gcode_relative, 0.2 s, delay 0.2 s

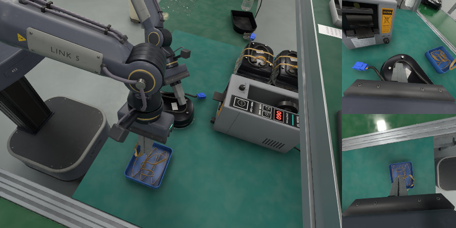R 685 -184 148, 6 -20 -98, -100 4 -7, 1. L 710 64 57, 60 -49 -64, -49 -85 19, 0. Camera 779 -365 599, -13 55 -82, 94 33 7

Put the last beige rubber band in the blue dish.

T1 G91 G1 X3.5 Y-3.5 Z-6.8 A0.5 B-1.7 C-7.1 S0.4
T2 G91 G1 X0.0 Y0.0 Z0.0 A0.0 B0.0 C0.0 S0.2
